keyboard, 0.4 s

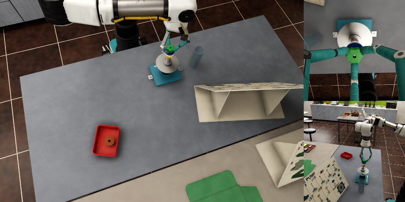R 110 756 546, 0 100 0, -98 0 22, 23, tips 0 -17 198, 15 9 199, -15 9 199. Base. Camera 1791, 4 93 37, 100 -4 0

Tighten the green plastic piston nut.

> a1 s1 e46 x15 middle -1 0 0
